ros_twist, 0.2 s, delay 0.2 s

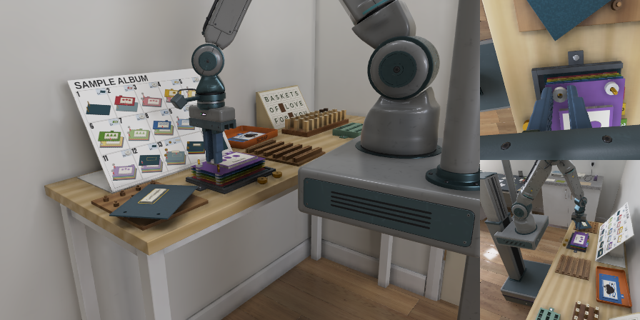R 434 150 80, 1 0 -100, 100 -9 1, 17. Base. Camera -169 797 338, 60 -74 -29, -78 -62 -4

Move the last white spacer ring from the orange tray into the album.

twist: {linear: {x: 0.000, y: -0.014, z: -0.001}, angular: {x: 0.00, y: 0.00, z: 0.00}}
gripper: {position: 0.000}
cmd_vel: {linear: {x: 0.000, y: 0.000}, angular: {z: 0.00}}
